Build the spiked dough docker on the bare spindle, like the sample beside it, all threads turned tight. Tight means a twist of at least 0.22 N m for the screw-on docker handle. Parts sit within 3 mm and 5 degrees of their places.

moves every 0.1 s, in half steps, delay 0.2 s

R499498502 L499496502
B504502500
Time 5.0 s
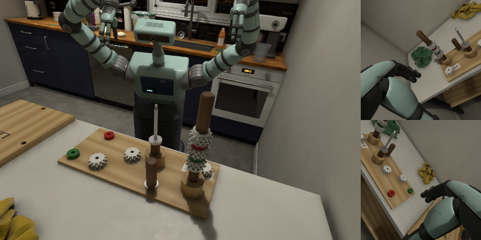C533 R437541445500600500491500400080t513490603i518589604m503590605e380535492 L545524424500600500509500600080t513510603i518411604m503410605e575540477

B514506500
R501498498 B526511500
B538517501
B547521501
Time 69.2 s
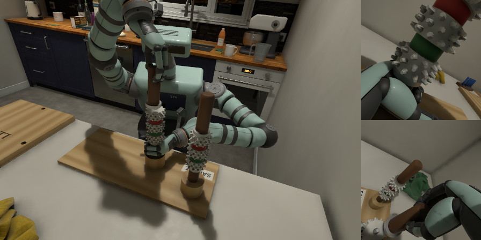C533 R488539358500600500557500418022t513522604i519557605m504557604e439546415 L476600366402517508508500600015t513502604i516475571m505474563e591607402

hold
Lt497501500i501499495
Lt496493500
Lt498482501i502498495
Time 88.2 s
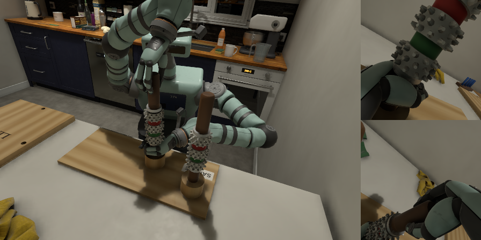C533 R487548362502600503444504417023t512521604i518556606m503556605e449538424 L476600366402517508508500600000t518449590i519468564m505473562e591607402

hold
R499498502500496500500t501506499i499495499m500498500
R499498502500488500500t499500500i500499500m500499500
R499498504499468498500t500499500i500501500m500501500
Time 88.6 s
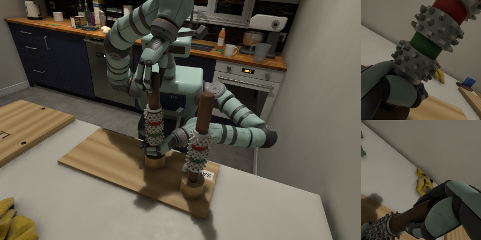C533 R487548362502600504444504417024t512520604i518557606m503557605e449538424 L476600366402517508508500600000t518449590i519468564m505473562e591607402

R499498504499448498500t500499500i500502500m500502500
R497498503499424496500t500499500i500502500m500503500
R499498502499408496500t500498500i500502500m500503500
R499498502499402496500t500495500i500506500m500505500e448562453
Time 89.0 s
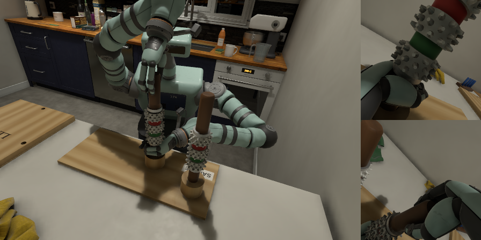C533 R487548363501600504471504404027t512518605i518559606m503558605e442539421 L476600366402516508508500600000t518449590i519468564m505473562e591607402

R501498504499400496500t500497500i500505500
R499498502498400494500t501498500m500503500
R499496502499400496500
R499498502499400496500
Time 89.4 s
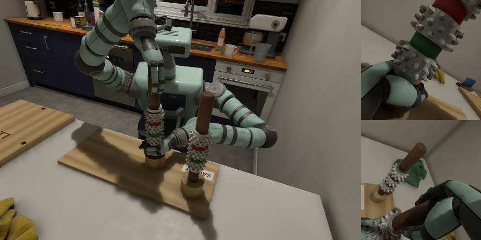C533 R487548363501600503545502411036t512515605i518564606m503563605e430550412 L476600366402517508508500600000t518449590i519468564m505473562e591607402

R501500504499402496500
R501500504499422498500
R501498504499446498500
R501498504498472501500
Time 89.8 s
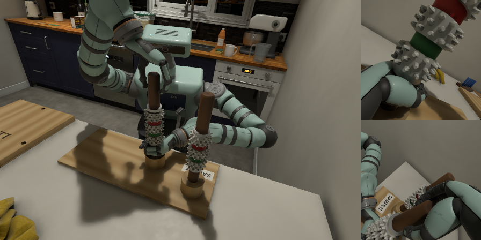C533 R487548363502600504594499465037t513515605i518565606m503564605e434556409 L476600366402516508508500600000t518449590i519468564m505473562e591608402

R499498504498492501500
hold
hold
Rt500504500i499495499m500497500
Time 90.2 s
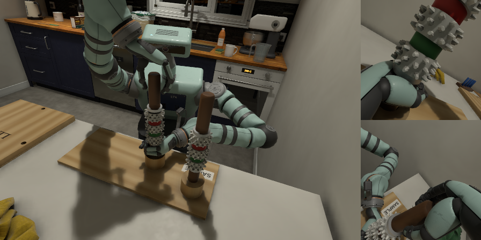C533 R487548362502600504599498483037t513515605i518565606m503564605e440553411 L476600366402516508508500600000t518449590i519468564m505473562e591608402

Rt500506500i499493499m500495500
Rm500495500
Rt500505500i500496500m500495500
Ri500499500m500499500
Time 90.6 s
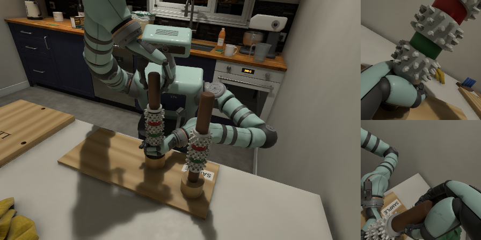C533 R487548362502600504598499483027t513519605i517559605m503559605e440553411 L476600366402516508508500600000t518449590i519468564m505473562e591607402

Rt501510498i500495499m500498499
Rt501515496i500491498m500497499
hold
R499498504500504500500t501515496i500488497m501494498
R499498504501522502500
R497498505501544502500i499488497
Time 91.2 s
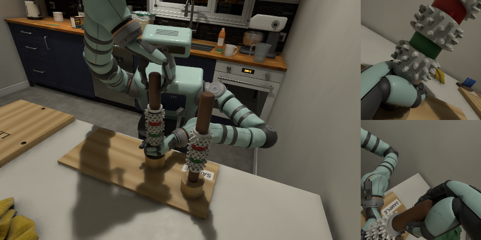C533 R487548362502600503598499483023t513522604i518558605m503558605e440553411 L476599366402516508508500600000t518449590i519468564m505473562e591607402

R497498505501572502500i499489497
R499498502501594504500
R499498502501602504500
R499498502503604503500
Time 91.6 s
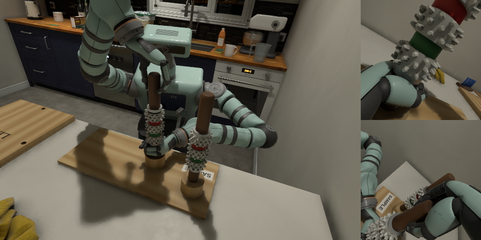C533 R487548363501600503587500451023t512522604i518557605m504557605e432556409 L476600366402516508508500600000t518449590i519468564m505473562e591607402

R499498502502604501500t504515496i499490498m500495499
R501500504501604504500
R501500502501604504500t504514497
R501500502501602504500t503513497i499491498m500496499
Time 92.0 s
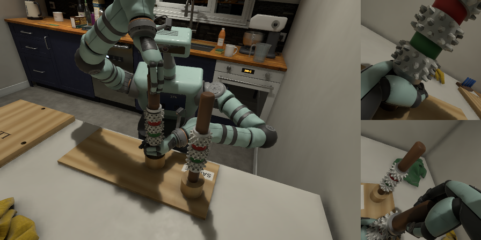C533 R487548363502600504526504403023t512522604i518557605m504557605e430548414 L476600366402516508508500600000t518449590i519468564m505473562e591607402

R499500502501582504500t503512497i499492498
R499498502499558502500t502511497i499493498m500497499
R499498502500530500500m500498499
R499498504500508500500t502510497
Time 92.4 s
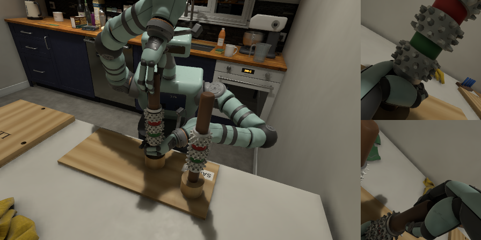C533 R487548362502600504454504411023t513521605i518557605m504557605e445538423 L476600366402516508508500600000t518449590i519468564m505473562e591607402

Rt502512497
Rt503514497i499491498m500497499
Rt502512497i499492498
R499498504500496500500t501504500i500497500m500499500
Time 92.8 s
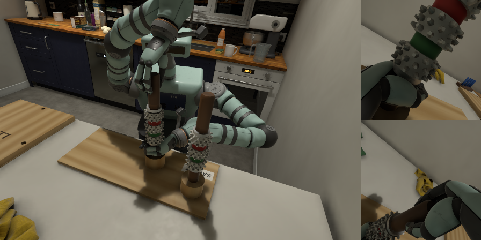C533 R487548362502600503443504418024t513521604i518557605m504557605e450538424 L476600366402517508508500600000t518449590i519468564m505473562e591607402

R499498502500488500500t500499500i500501500m500501500
R499498502499470498500t500498500i500501500
R499500502499448498500t500498500i500502500m500502500e444524467
R499498502499424496500t500498500i500502500m500503500
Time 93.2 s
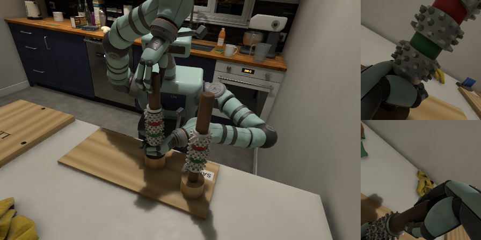C533 R487548362501600503449504414026t514519605i518559606m503558605e445538423 L476600366402516508508500600000t518449590i519468564m505473562e591607402

R499498502499406496500t500495500i500505500m500506500
R499496504499400496500t499496500
R499496504499400496500
R499498502501400496500
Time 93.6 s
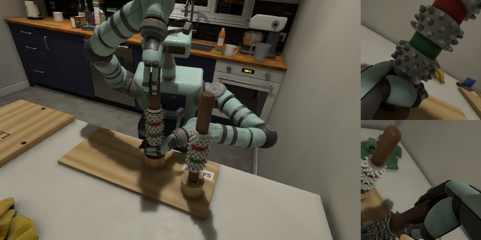C533 R487548362501600503499503400032t513517605i518561606m503561605e434545416 L476600366402517508508500600000t518449590i519468564m505473562e591607402

R501498502501400496500
R501498502499400496500
R501500504499404496500
R501500504499422496500
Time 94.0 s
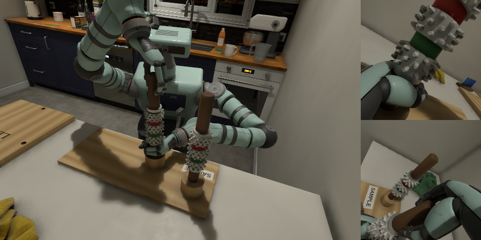C533 R487547363502600504576501435037t513514605i518564606m503564605e431555409 L476600366402517508508500600000t518449590i519468564m505473562e591608402

R501498504498446499500
R499498504498472501500
hold
hold
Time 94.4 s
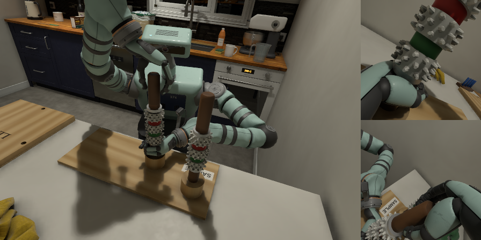C533 R487548362502600504598499479037t513514605i518564606m503564605e439554410 L476600366402516508508500600000t518449590i519468564m505473562e591608402

R497498505500500500500t500505500i500496500m500497500
Rt500507500i500494500m500495500
Ri500494500m500495500
Rt500505500i500495500m500495500
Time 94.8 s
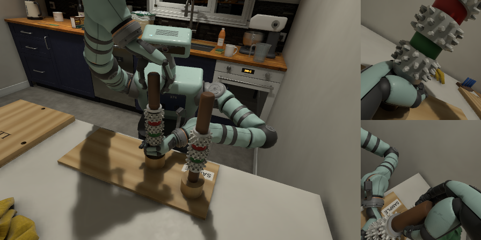C533 R487548362502600504599499483033t513516605i518562606m503563605e441553411 L476600366402516508508500600000t518449590i519468564m505473562e591608402

Rt500504499i500497499m500499500
Rt501510497i500493498m500499499
Rt501515496i499490497m500497499
Rt501515496i499490497m500497499
R499498504500504500500i499489497m500497499
R499498504500522500500t502516496i500488497m500496499
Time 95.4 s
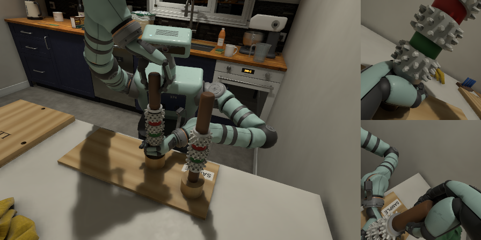C533 R487548362502600504598499483024t513521604i518558605m503558605e441553411 L476599366402516508508500600000t518449590i519468564m505473562e591608402

R499498504501544502500
R497498505501572504500t503517495i499488497
R497498505501594504500t503518494i499487496m500495498
R499498502501602502500
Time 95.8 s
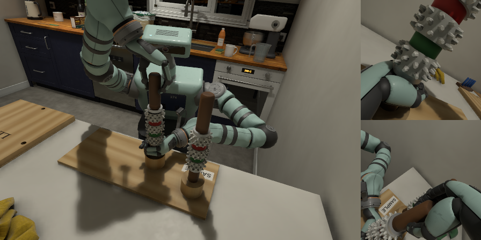C533 R487548362501600504594500466023t511522604i518557605m503557605e436555409 L476599366402516508508500600000t518449590i519468564m505473562e591607402

R499498502501604502500t504517495
R499498502501604504500i499488497m501496499e518460524
R501498502503604503500
R501498502503606503500
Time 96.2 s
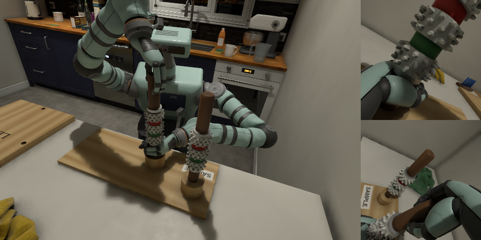C533 R487548363502600504544502410022t511522604i519557605m503557604e428551412 L476600366402516508508500600000t518449590i519468564m505473562e591608402

R499500502501602504500
R499498502499582504500t504516496i498489497
R499498502499556502500
R499498504500530500500t503515496m500497499
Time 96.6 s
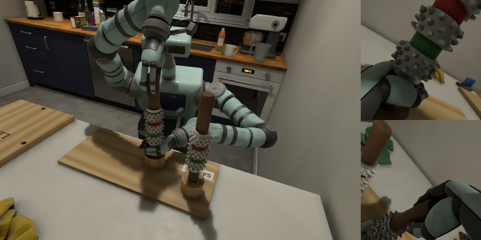C533 R487548362502600504467505406023t512522604i519557605m504557605e441540421 L476600366402516508508500600000t518449590i519468564m505473562e591607402

Lt505481483
Li500502498
hold
Rt502511497i500492498m500498499 Lt504481482
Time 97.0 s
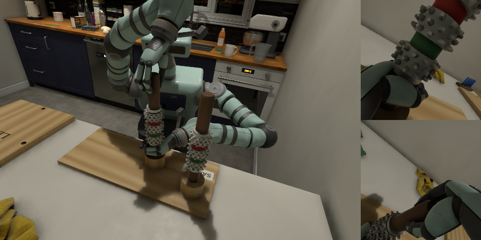C533 R487548362502600504443504418023t513521604i517557605m504557605e450538424 L476600366402517508508500600000t518449590i519468564m505473562e591607402

R499498502500496500500t501504500i500497500m500499500
R499498502500488500500t500499500i500501500m500501500
R499498502500468500500t500499500
R499498502499446498500t500499500i500502500m500502500
